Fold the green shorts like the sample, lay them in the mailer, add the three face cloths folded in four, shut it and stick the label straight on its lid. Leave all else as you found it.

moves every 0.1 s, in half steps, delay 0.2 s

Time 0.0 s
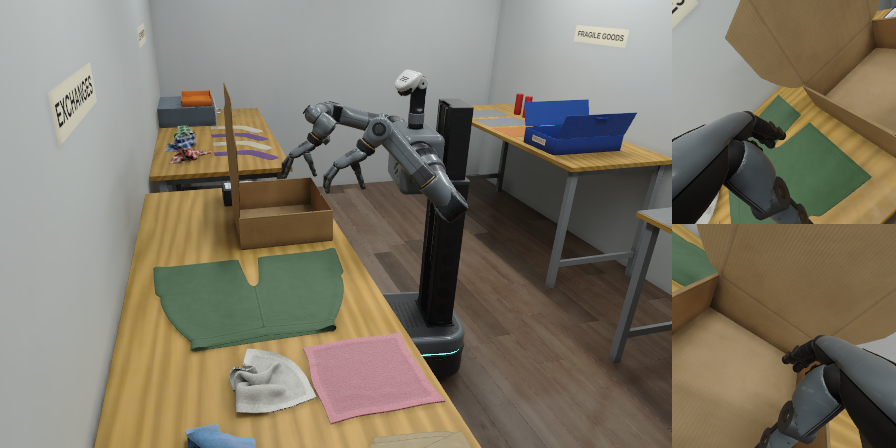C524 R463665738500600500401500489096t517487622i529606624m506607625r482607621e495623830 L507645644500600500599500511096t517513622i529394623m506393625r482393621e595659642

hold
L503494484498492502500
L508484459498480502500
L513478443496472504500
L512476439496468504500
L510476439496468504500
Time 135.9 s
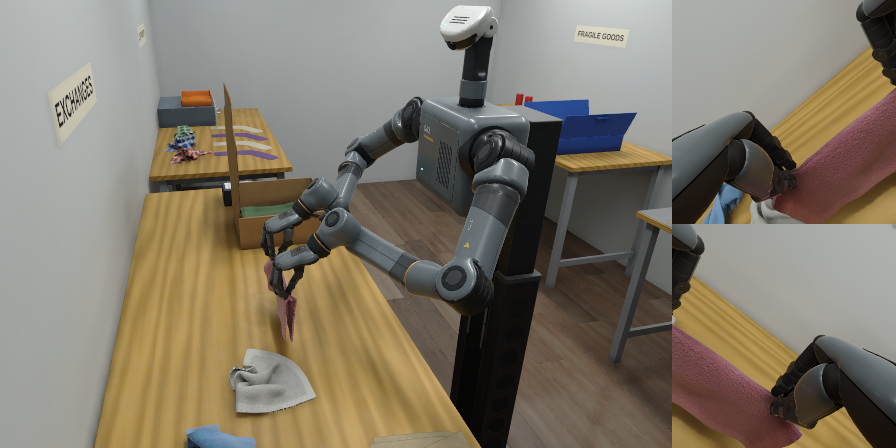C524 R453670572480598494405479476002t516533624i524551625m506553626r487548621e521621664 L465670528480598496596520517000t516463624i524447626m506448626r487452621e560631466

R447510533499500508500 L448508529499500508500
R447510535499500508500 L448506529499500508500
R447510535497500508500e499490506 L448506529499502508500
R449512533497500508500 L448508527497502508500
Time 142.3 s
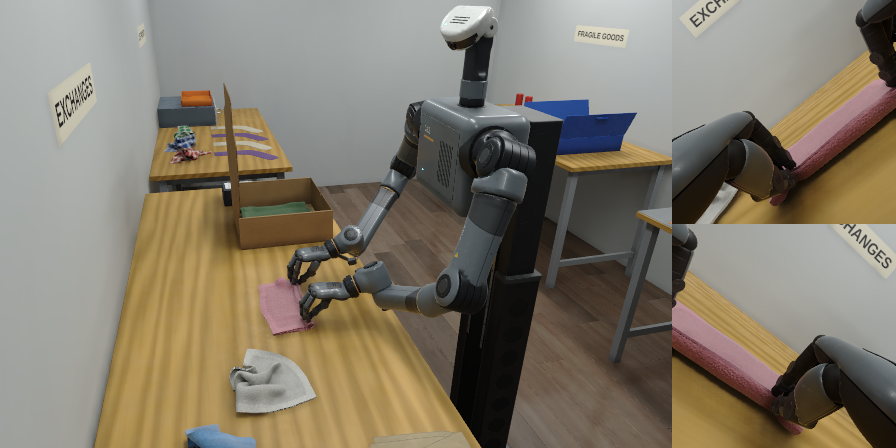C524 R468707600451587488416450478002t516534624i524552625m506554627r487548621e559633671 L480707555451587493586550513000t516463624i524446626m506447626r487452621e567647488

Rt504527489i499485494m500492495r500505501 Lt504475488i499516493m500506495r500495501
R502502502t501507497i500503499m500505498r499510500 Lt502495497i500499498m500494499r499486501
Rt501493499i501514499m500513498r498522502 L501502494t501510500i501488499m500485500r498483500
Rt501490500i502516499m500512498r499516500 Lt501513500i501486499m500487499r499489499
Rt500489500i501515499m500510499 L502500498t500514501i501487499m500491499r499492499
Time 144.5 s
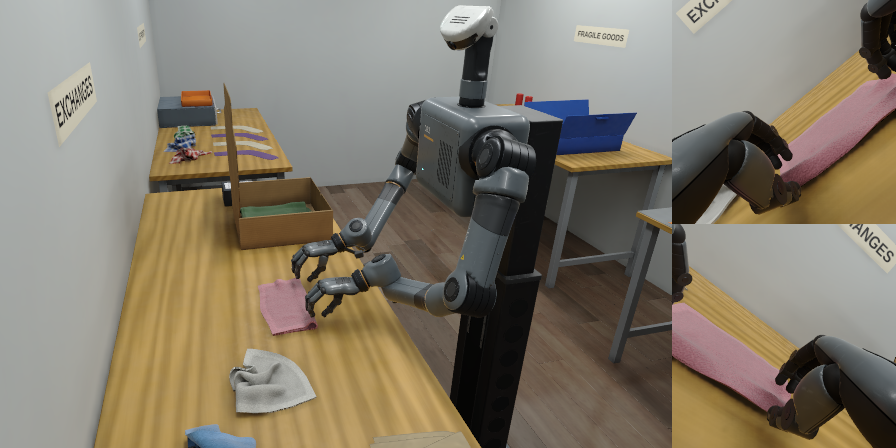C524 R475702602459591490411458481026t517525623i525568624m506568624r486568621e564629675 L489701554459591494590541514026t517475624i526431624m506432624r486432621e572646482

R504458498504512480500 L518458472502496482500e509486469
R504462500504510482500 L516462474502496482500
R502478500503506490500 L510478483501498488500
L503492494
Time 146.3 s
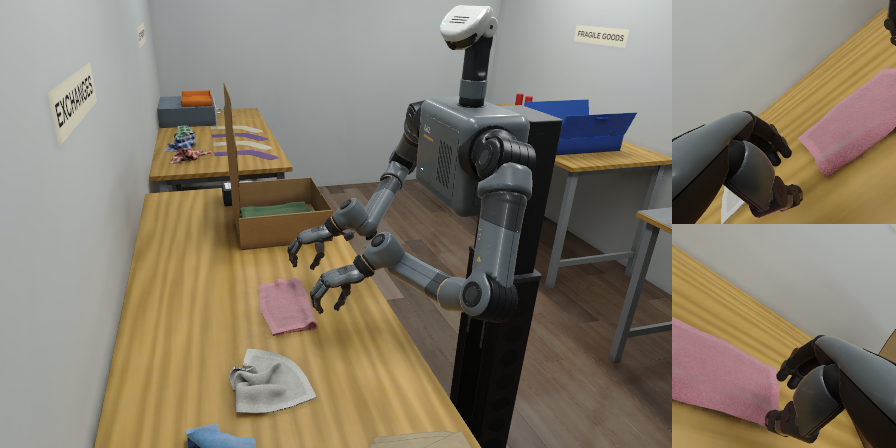C524 R475692599478598499403478503048t517515623i526579624m506580624r485578622e558632672 L495690540477597495595524519038t517481624i526426624m506426624r485426621e579641470

R484500481499528490500m500501500 L504488451500498496500
R484500481499528492500 L506488451499496494500
R484498479497528492500 L506488451501496494500
R484498477497526492500e475528450 L506490451502498496500
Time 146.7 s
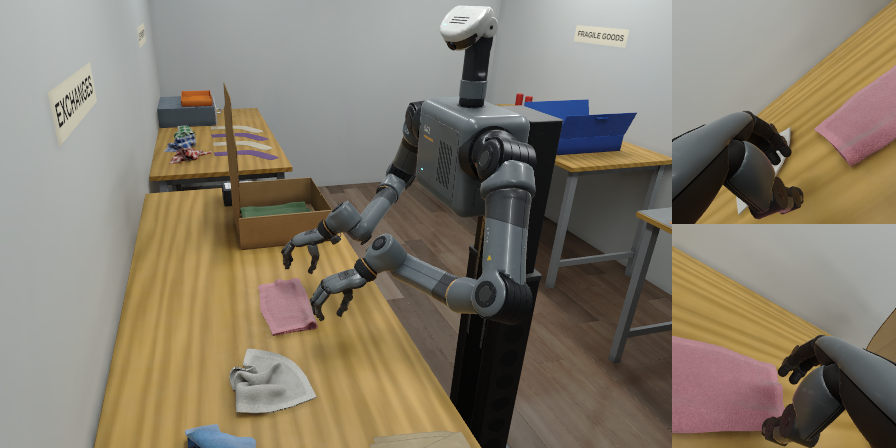C524 R471692595485599502404485524055t517511623i527582624m506583624r484583621e555641661 L496688529481598496596520522039t517481624i526425624m506425624r485425621e582635463

R484498479499526492500e473524448 L506490451500498496500
R484498479499528492500e475522444 L506490451500496496500
R484500481499528492500 L504488453502496496500
R488506481499528494500 L504490451501498494500e511462471
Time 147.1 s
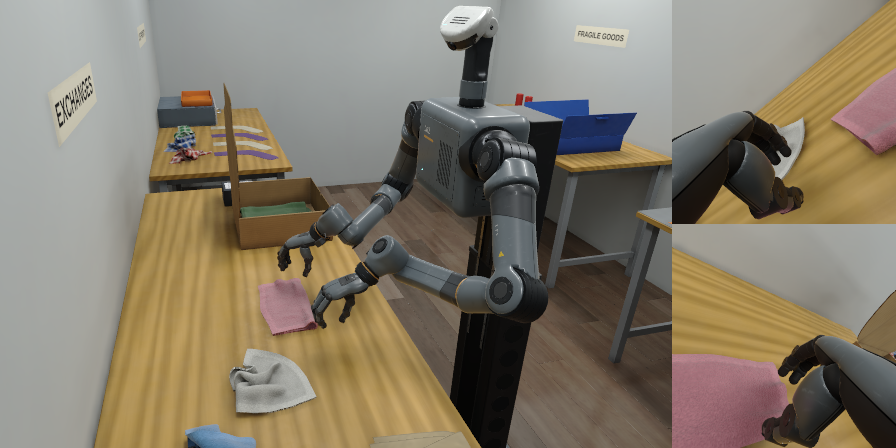C524 R468692590492600503411491544055t517511623i527582624m506583624r484583621e549647649 L497686518484599496596516524039t517481624i526425624m506425624r485425621e586629456

R494512480498528496500 L504494451501500494500e511460471
R494512482498526498500 L503496449502500496500e514464475
R494514482498526500500 L503498449502498496500e514464477
R492514483498528500500 L502498452501498494500
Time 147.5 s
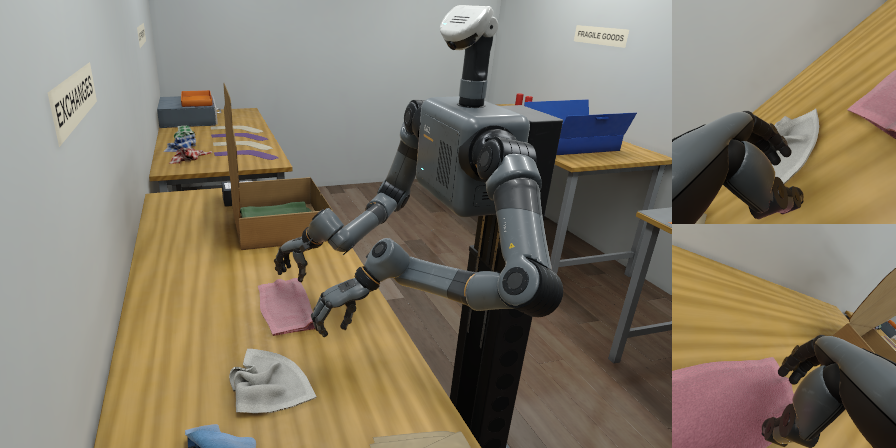C524 R466694586496600503422495562055t517511623i527582624m506583624r484583621e546650638 L498685507488599497596512525040t517481624i526425624m506425624r485425621e589621450

R492514483498528498500 L502500452499500494500
R492514483498528498500 L501500450499500494500
R494514482498528498500 L501500450501500494500
R494512482498526498500 L501498450502500496500
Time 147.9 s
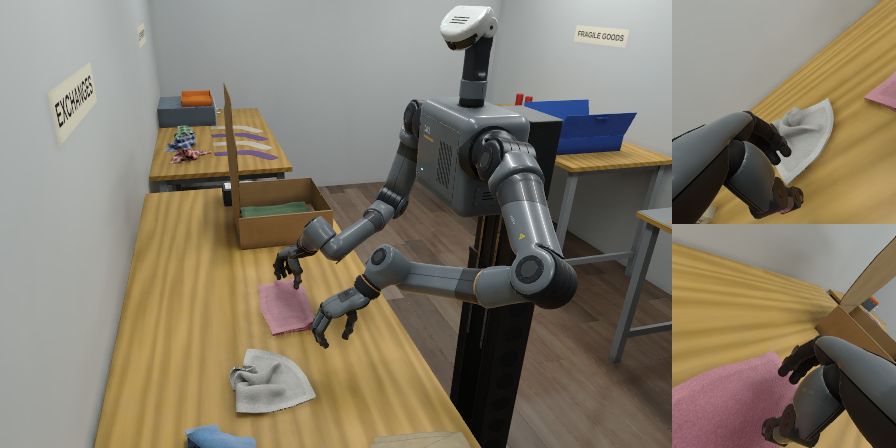C524 R465698582497600502437496578055t517511623i527582624m506583624r484583621e544652627 L499684496493600498596508525040t517481624i526425624m506425624r485425621e592613446

R494514482498526498500 L501498450502500496500
R494514482498528498500 L504500451501500494500
R494514482498528498500 L503500449501500494500
R492514483498528498500 L501500450502500496500
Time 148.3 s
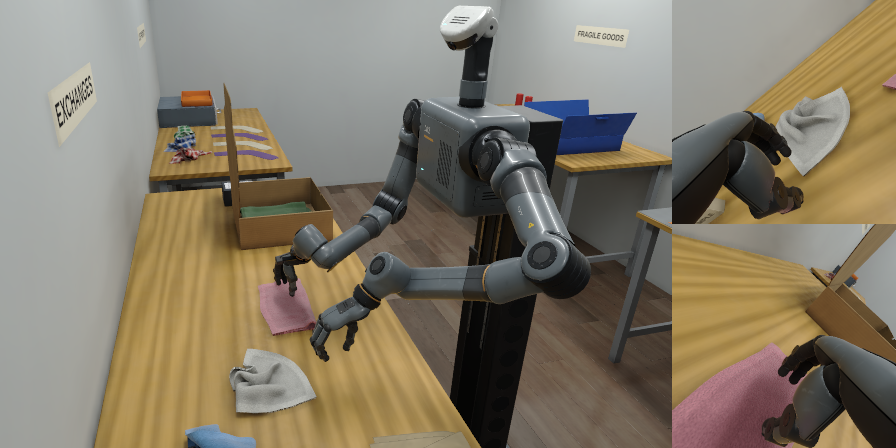C524 R464701578499600501455499589055t517511623i527582624m506583624r484583621e541651616 L499684485497600499597503525040t517481624i526425624m506425624r485425621e594605443

R492512483498526498500 L502498454502500496500e501462490
R497508490 L501498472
R500502498500504500500
hold
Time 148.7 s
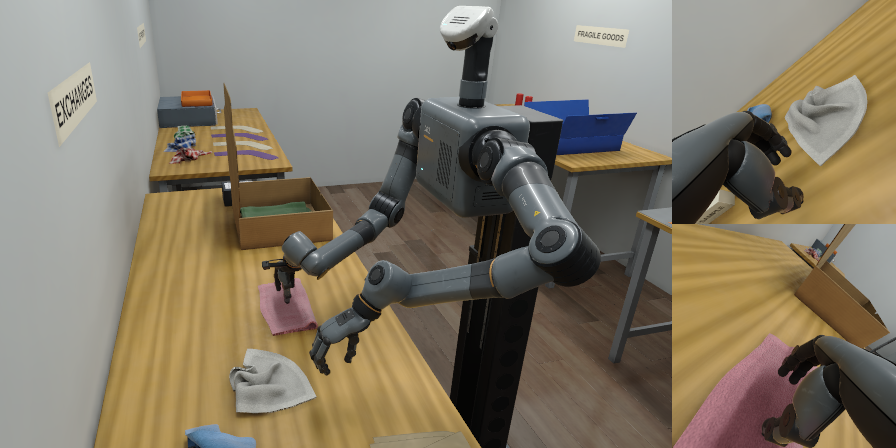C524 R462703575500600500471500596055t517511623i527582624m506583624r484583621e538650608 L499684476500600500597500525040t517481624i526425624m506425624r485425621e595598441

hold
hold
hold
R502520498500504500500
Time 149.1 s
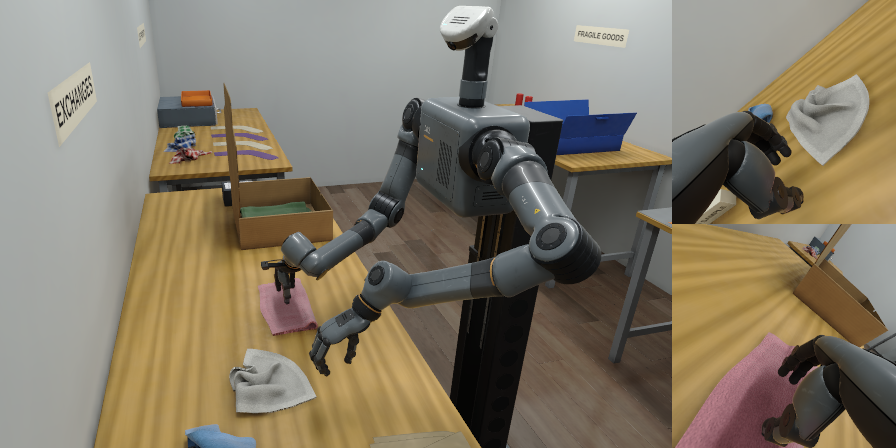C524 R463703575500600500471500596055t517511623i527582624m506583624r484583621e538650608 L499684476500600500597500525040t517481624i526425624m506425624r485425621e595598441

R502538498500508500500
R502532498
R502520498
R500514500
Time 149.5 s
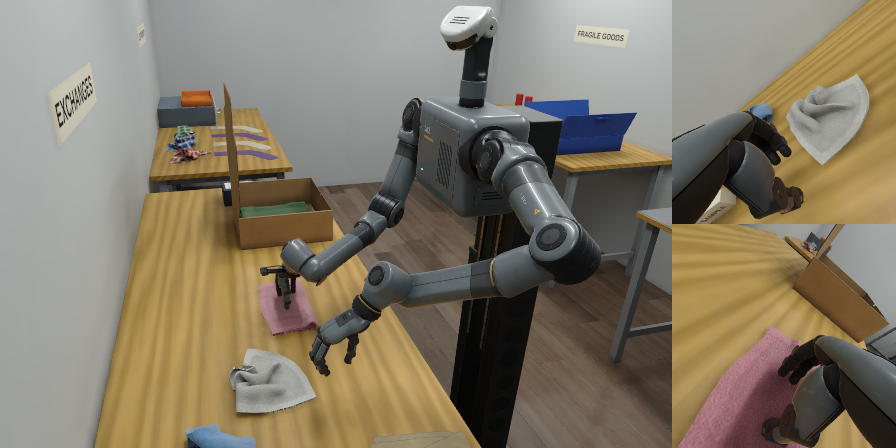C524 R463709575500600500475500597055t517511623i527582624m506583624r484583621e538649606 L499684476500600500597500525040t517481624i526425624m506425624r485425621e595598441

R500512500
hold
hold
R500508500t500500501i500501501
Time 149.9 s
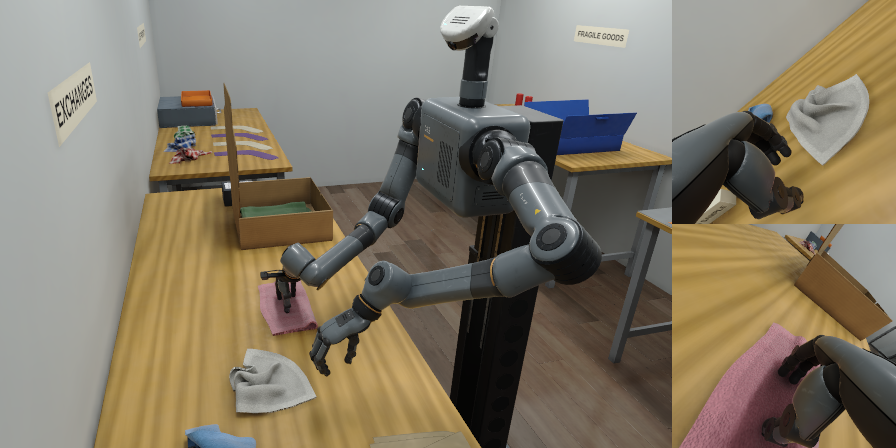C524 R463711574499600500475500597056t517511623i527582624m506584624r484583621e537649606 L500684476500600500597500525040t517481624i526425624m506425624r485425621e595598441

Rm500499501
Rt500504500i500497500m500497500r500497500
Rt500505500i500496500m500495501r500495500
R500508502i500495500m500495500
Rt500504500i500495500m500495500r500495500
Rt500504500i500495500m500495500r500495500
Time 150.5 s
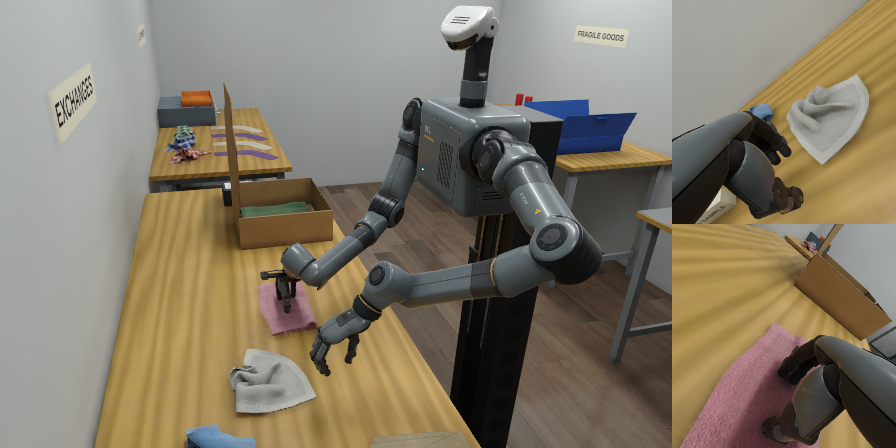C524 R463711574499600500475499597051t516513624i527580625m506581625r484580621e537649606 L500684476500600500597500525040t517481624i526425624m506425624r485425621e595598441

Rt500504500i499494500m500495500
Rt500504500m500495500r500495500
Rt500505500i499494500m500495500r500496500
Ri499494500r500496500
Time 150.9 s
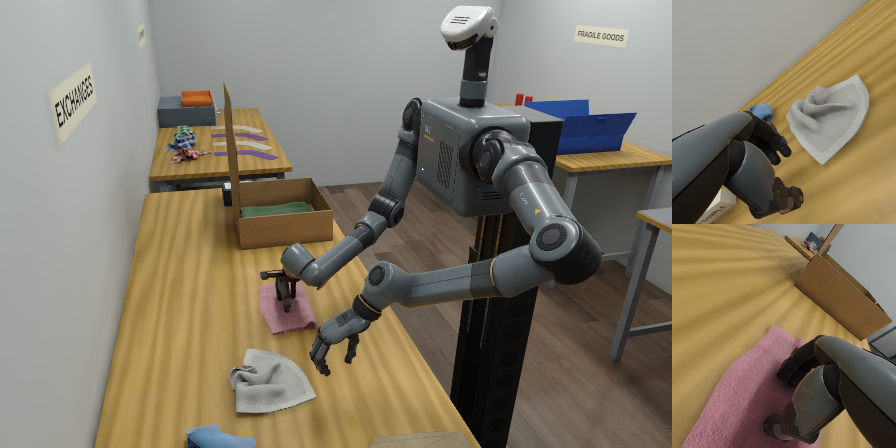C524 R463711574499600500475500597044t516515624i526575625m506576624r485575621e537649606 L500684476500600500597500525040t517481624i526425624m506425624r485425621e595598441

Rt501505500i499493500m500496501r500496500
Rt501506499i499493499m500496500r500496500
Ri499492499m500495500r500496500
Rt500506500i499493500m500495500r500496500
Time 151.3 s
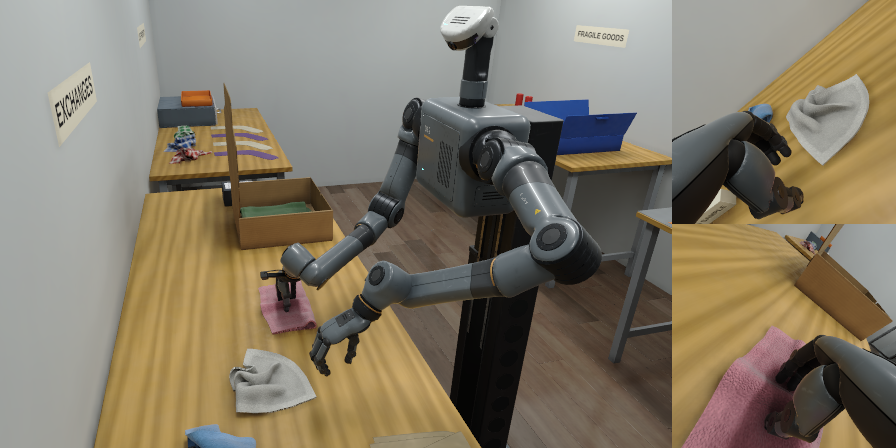C524 R463711574499600500475500597036t516518624i526569625m506571625r485570621e537649606 L500684476500600500597500525040t517481624i526425624m506425624r485425621e595598441

Rm500496500r500496500
Rt500504500i499494499m500496500r500496500
Rt500506500i499492499m500496500r500496500
Rt500506500m500496501r500496500
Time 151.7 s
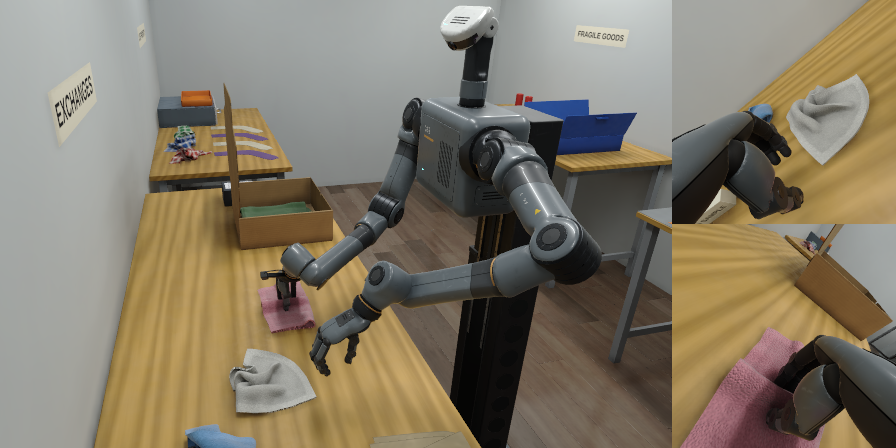C524 R463711574499600500475500597025t517523624i525563625m506566624r486565621e537649606 L500684476500600500597500525040t517481624i526425624m506425624r485425621e595598441

Rt500507500i499495500m500496501r500496500
Rt500507500i499494500m500495501r500496500
Rt500508500i499494500m500495500r500495500
Rt501509499i499492499m500494500r500495500
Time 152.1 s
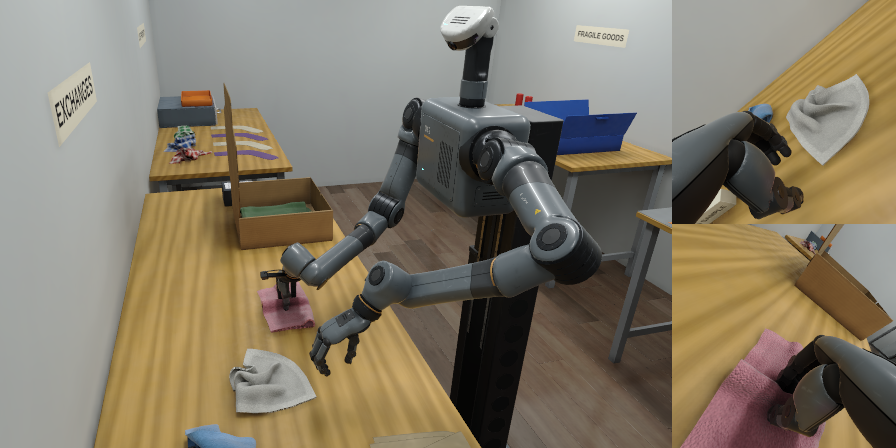C524 R463710574499600500475500597016t516526624i524557625m506561625r486560621e538649606 L500684476500600500597500525040t517481624i526425624m506425624r485425621e595598441

Rt501504499i499492498m500494499r500495500
Ri500496499m500494500r500495500
Rm500494500r500495500
Rm500494499r500495500
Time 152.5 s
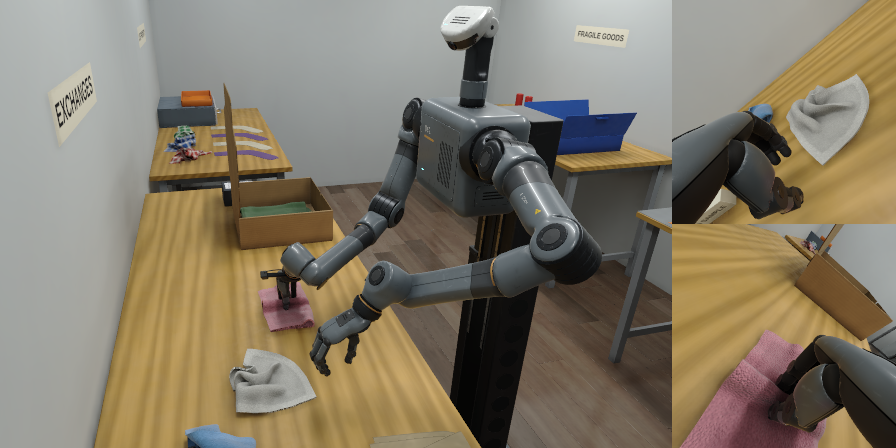C524 R463710574499600500475500597010t516527625i524552625m506555625r487555621e537649606 L500684476500600500597500525040t517481624i526425624m506425624r485425621e595598441

Rt501513497i499493498m500497498r500495500
Rt503527492i499486494m500495496
Rt505538485i498479491m500491495
Rt505540482i498478489m500490494
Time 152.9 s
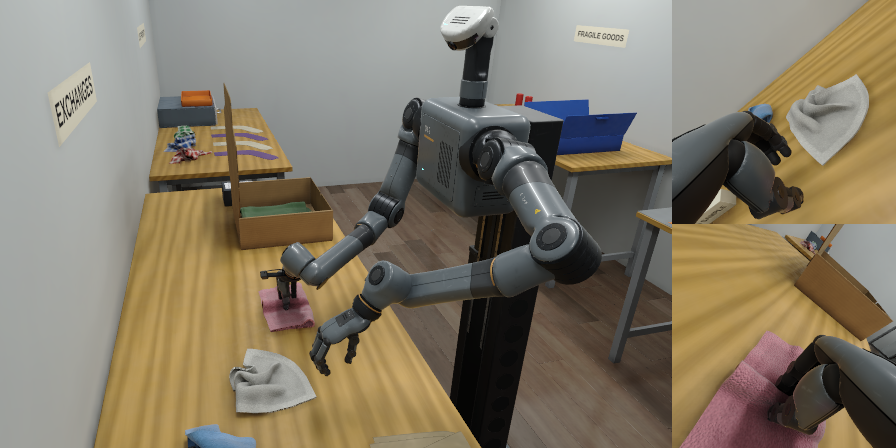C524 R463710575499600500475500597008t516527624i524551625m506552625r487549621e538649606 L500684476500600500597500525040t517481624i526425624m506425624r485425621e595598441

Rt505538483
Rt506539483i498478489m500489495
hold
hold
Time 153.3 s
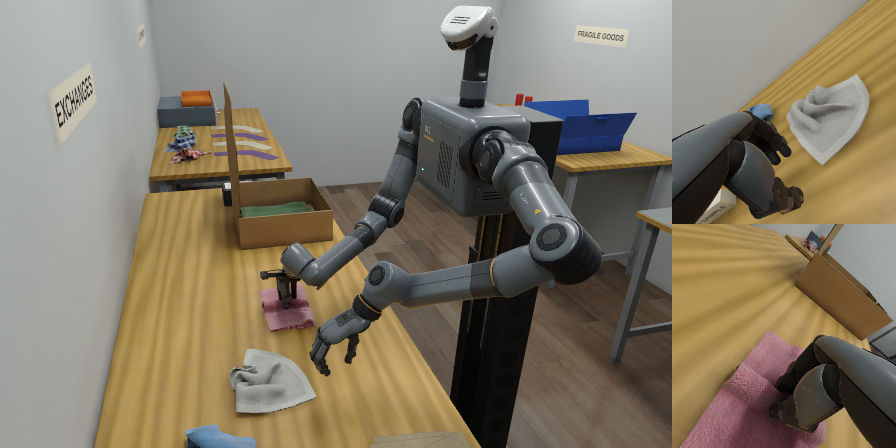C524 R463711574499600500475500597004t516531624i524551625m506553625r487549622e538649606 L500684476500600500597500525040t517481624i526425624m506425624r485425621e595598441

R502496502m500488494e497500508
R502484502
R500476502
R500472500
R500470500
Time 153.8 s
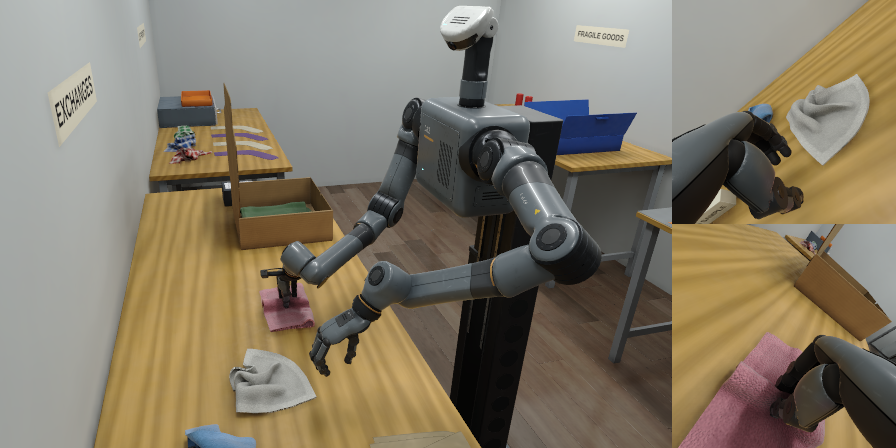C524 R463708574500600500475500597004t516532624i524551625m506552625r487548622e537649607 L499684476500600500597500525040t517481624i526425624m506425624r485425621e595598441

R500468500
R500468504500498500500
R501466508500494500500
R501462508500494500500
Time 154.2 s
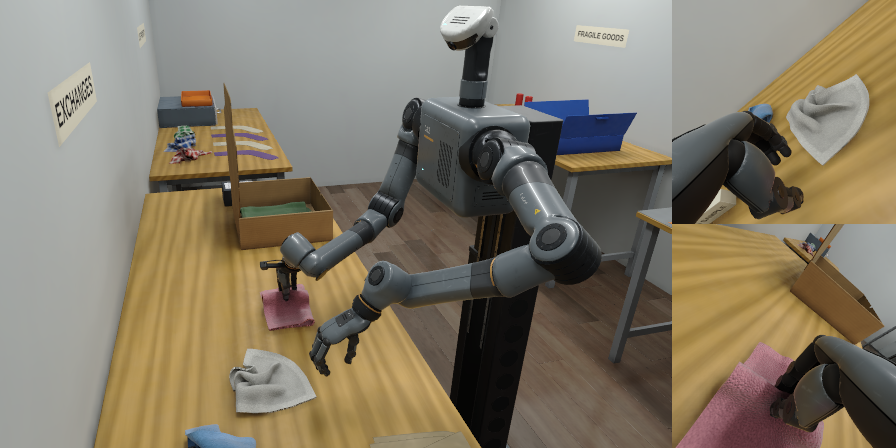C524 R463701574500600500475500597004t516532624i524551625m506552625r487548621e538649608 L499684476500600500597500525040t517481624i526425624m506425624r485425621e595598441

R501462508500494500500
R501462508500494500500
R501466506502494500500
R500480504
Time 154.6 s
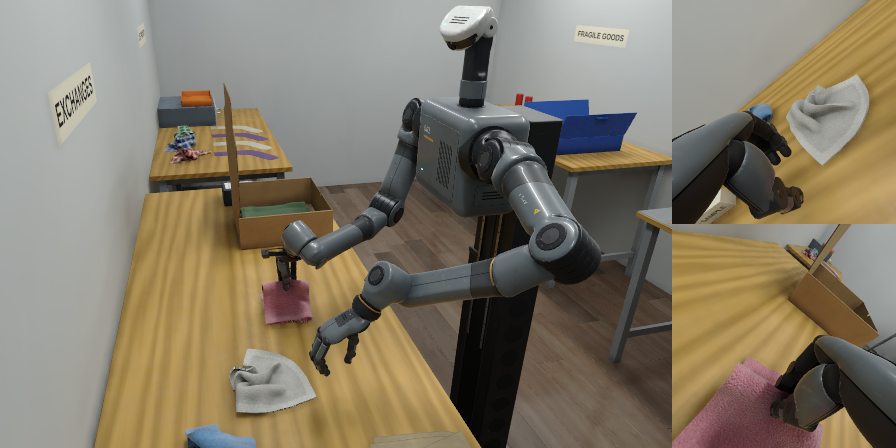C524 R463693576500600500470500595004t516532624i524551625m506552625r487548621e538650611 L499684476500600500597500525040t517481624i526425624m506425624r485425621e595598441

hold
hold
hold
hold
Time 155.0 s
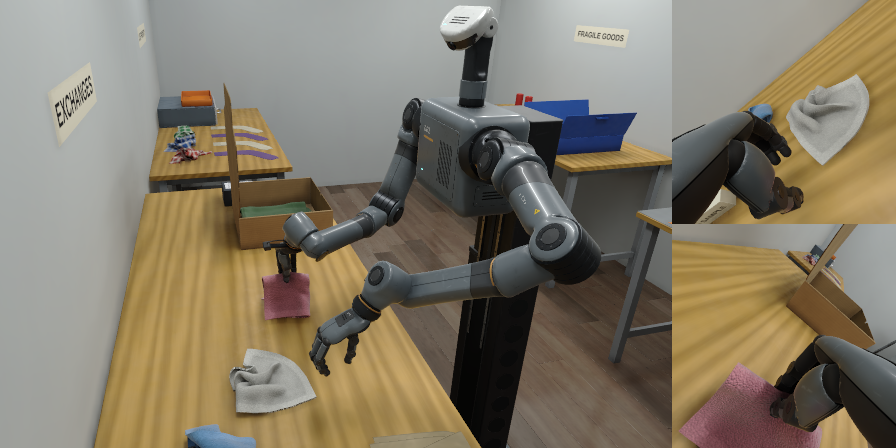C524 R463690577500600500468500595004t516532624i524551625m506552625r487548621e538650611 L499684476500600500597500525040t517481624i526425624m506425624r485425621e595598441

hold
R499476516502494500500
R497450534504490502500e513506515
R498442540506488503500e525508506
R500444540508488503500e524508502
R498444538508488503500e518506504
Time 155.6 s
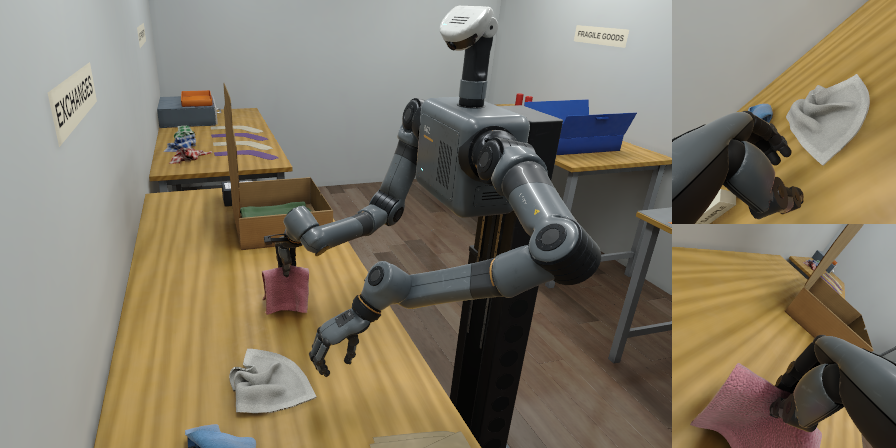C524 R462683582499600502464498593004t516532624i524551625m506552625r487548621e541651613 L499684476500600500597500525040t517481624i526425624m506425624r485425621e595598441

R498446540508488503500e513504509
R495450553506494503500e511504515
R494456569506500501500e508504519
R493458573504502502500e506502522
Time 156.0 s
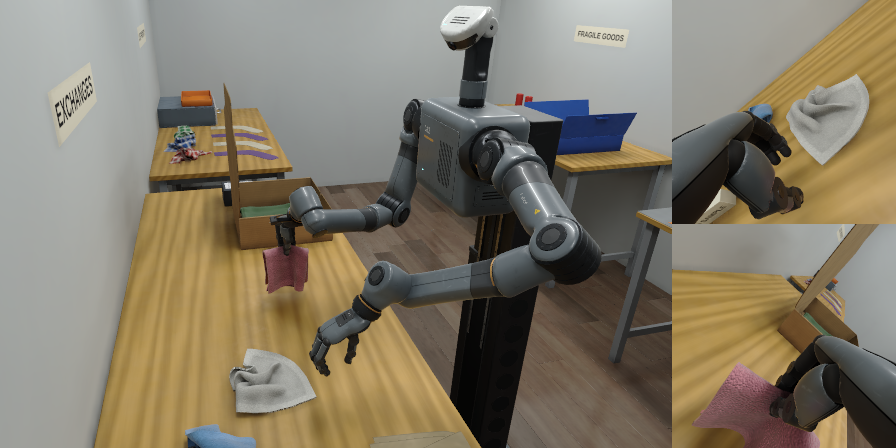C524 R462670591496600508455491589004t517532624i524551625m506553625r487548621e544652615 L499684476500600500597500525040t517481624i526425624m506425624r485425621e595598441

R493458573504502502500e504500524
R493458573506502501500e500500526
R495458573506502503500e498500526
R495458573504502504500
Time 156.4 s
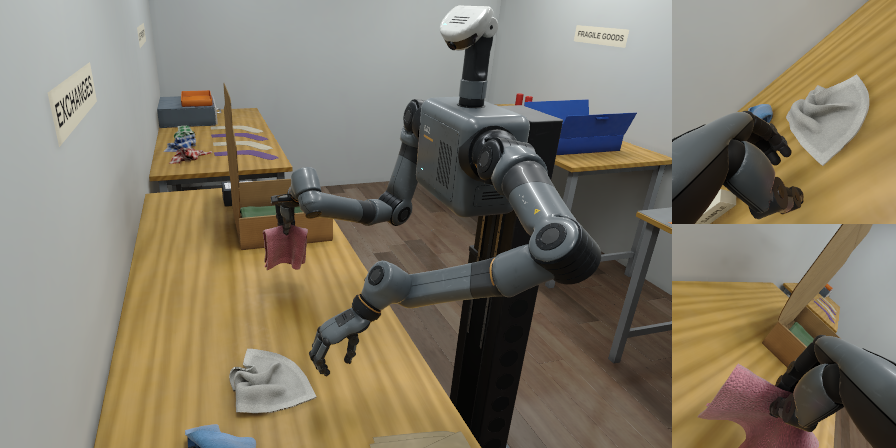C524 R461661607495599510457488589004t517532624i524551625m506553625r487548621e545652620 L499684476500600500597500525040t517481624i526425624m506425624r485425621e595598441

R493458573504502502500
R493458573506502501500
R493460571506502501500
R493472571504504502500
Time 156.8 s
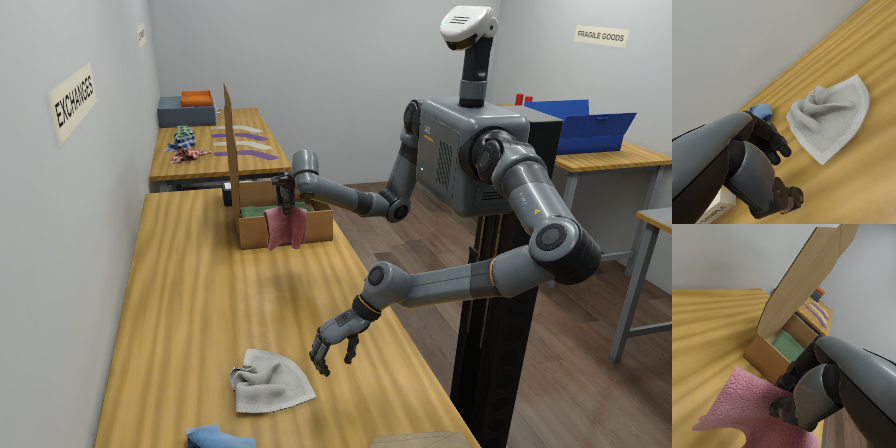C524 R459651623494599514458485590003t516532624i524551625m506553625r487548621e543652627 L499684476500600500597500525040t517481624i526425624m506425624r485425621e595598441

R493482571504504504500e505500506
R493488573504506504500e508502503
R493490571506506501500e503498514
R493490571506506501500m500487493e501500506
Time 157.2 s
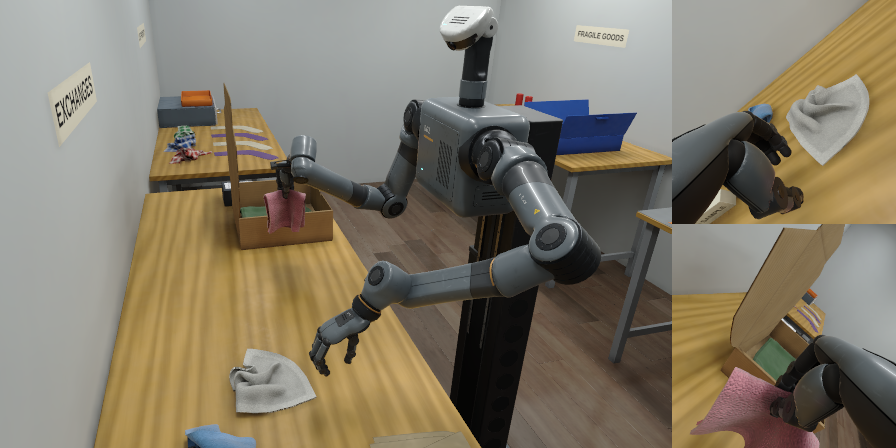C524 R458646639492598517461481590003t516532624i524551625m506553625r487548621e543651630 L499684476500600500597500525040t517481624i526425624m506425624r485425621e595598441

R493490573506506501500e500500504
R493490571504504502500
R493488571504504504500
R493488573506506503500
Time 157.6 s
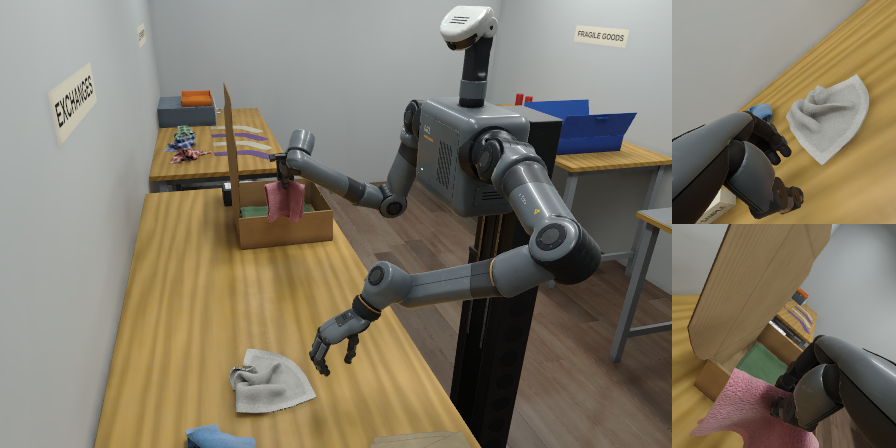C524 R456643655493598521465478591003t516532624i524551625m506553626r487548621e543651632 L499684476500600500597500525040t517481624i526425624m506425624r485425621e595598441

R493490573506506501500
R489498575506506501500
R485506580506504503500
R486510584506504503500e499490536
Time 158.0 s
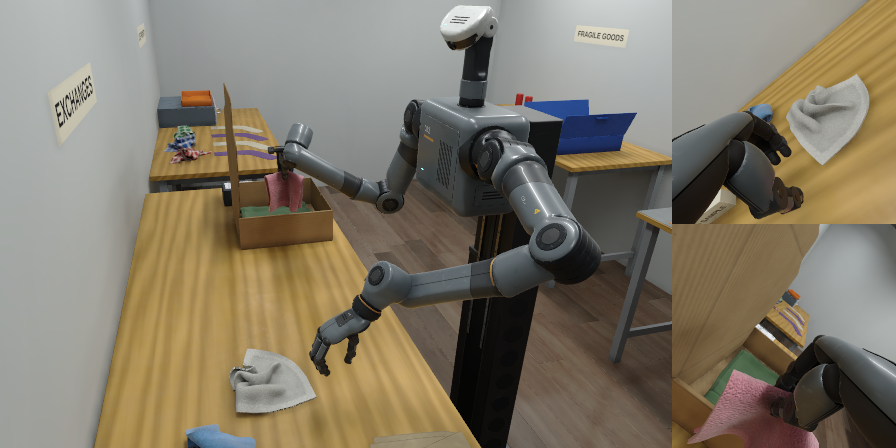C524 R455641672492597524469474592003t516532624i524551625m506553626r487548621e542649638 L499684476500600500597500525040t517481624i526425624m506425624r485425621e595598441

R486510584506504501500e497488536
R485508582506504501500e495486531
R485508582506504503500e495486529
R485508582506504503500t506537483e493484529
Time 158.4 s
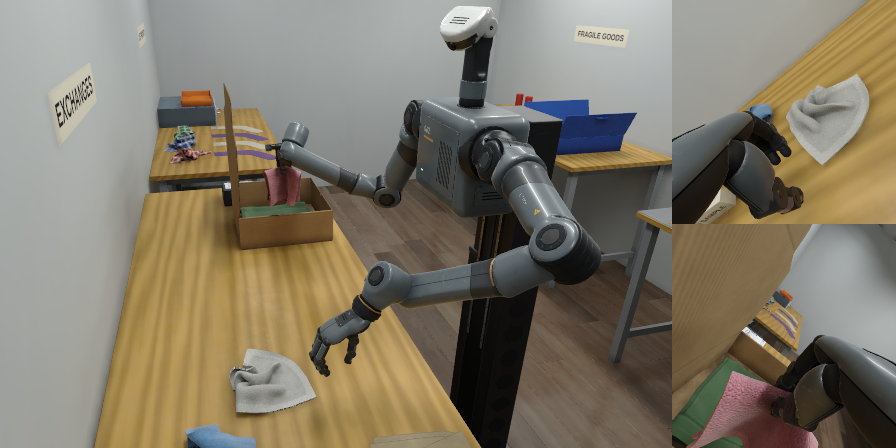C524 R451643690492595529472470591003t516532624i524551625m506553626r487548621e541646645 L499684476500600500597500525040t517481624i526425624m506425624r485425621e595598441

R485510580506504501500e491484529
R485520574506504501500e492486525
R484530568e496488520
R482532564504500502500
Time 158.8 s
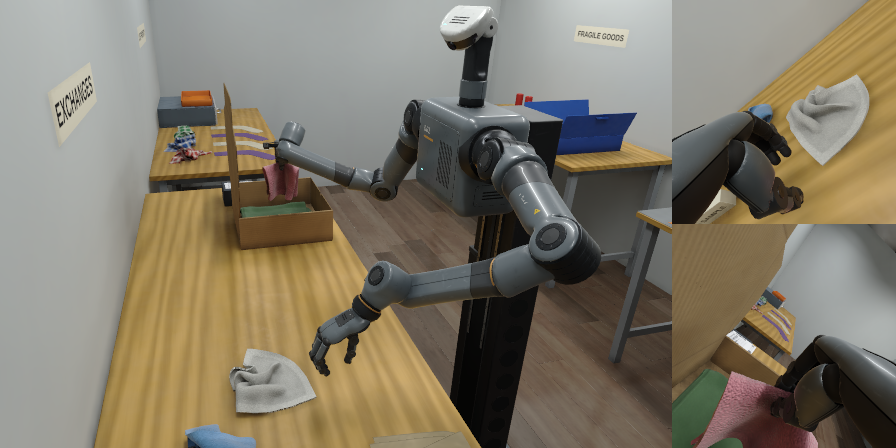C524 R448645708492594532476467591003t516533624i524551625m506553626r487548621e539643651 L499684476500600500597500525040t517481624i526425624m506425624r485425621e595598441

R482534562504498504500
R484536562
R484534564504500502500
R482534564
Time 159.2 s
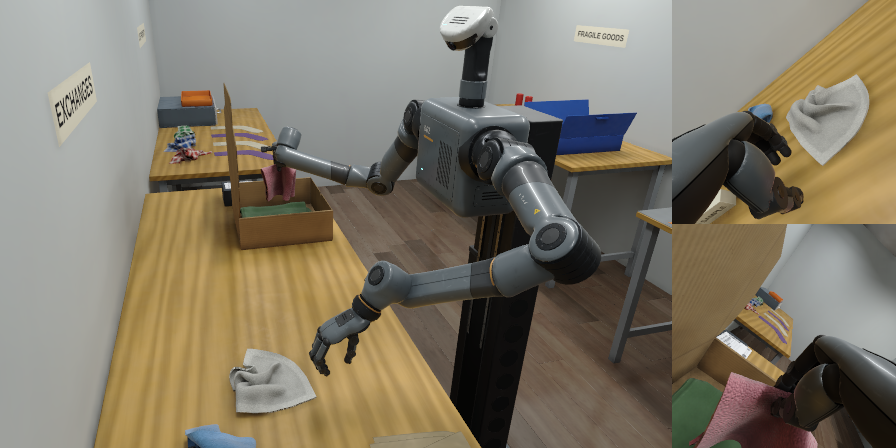C524 R445653723491593535476464590003t516533624i524551625m506553626r487548621e537640655 L499684476500600500597500525040t517481624i526425624m506425624r485425621e595598441

R482534564504500502500
R484534564504500502500
R482534562504498502500
R482534562504498502500t506537483
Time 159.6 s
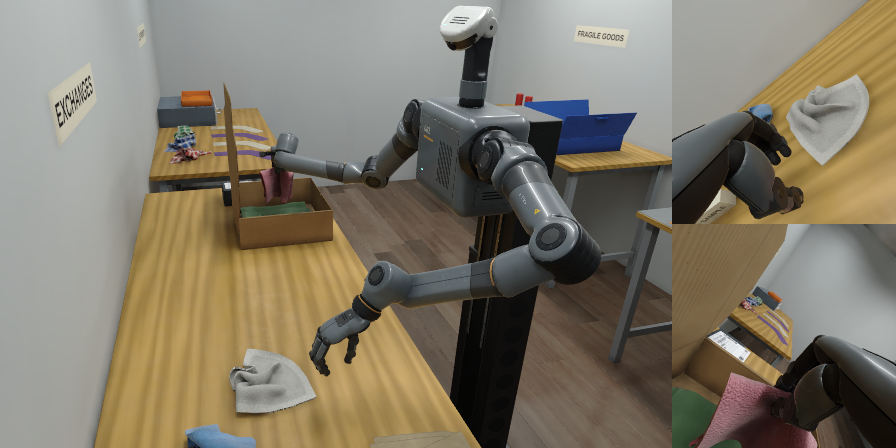C524 R441660738491593537477462590003t516533624i524551625m506553626r487548621e531634659 L499684476500600500597500525040t517481624i526425624m506425624r485425621e595598441

R483532558504500502500
R489520535
R497506510
hold
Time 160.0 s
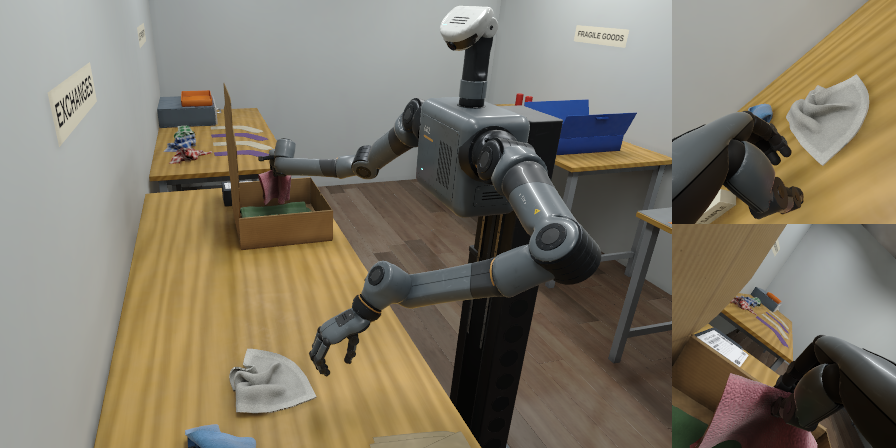C524 R438667751490592538477460589003t515533624i524551625m506553626r487548621e523626661 L499684476500600500597500525040t517481624i526425624m506425624r485425621e595598441

hold
hold
R500500500502500500500
hold
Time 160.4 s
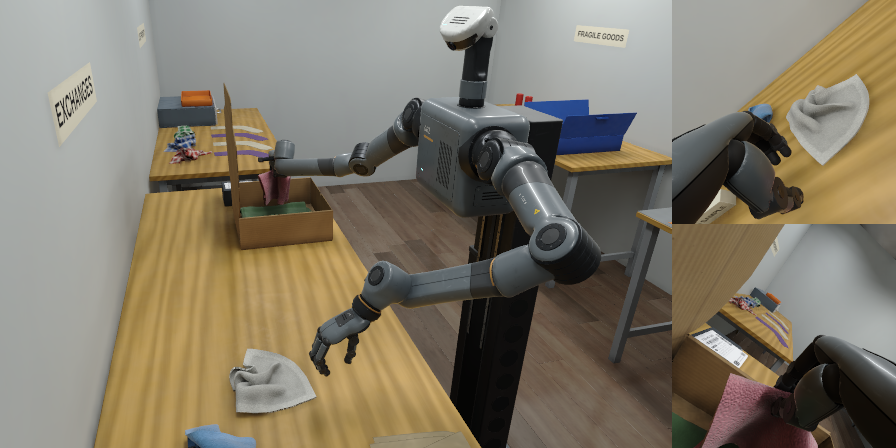C524 R438667751490592539477460589003t515533624i524551625m506553626r487548621e523627661 L499684476500600500597500525040t517481624i526425624m506425624r485425621e595598441

hold
hold
hold
hold
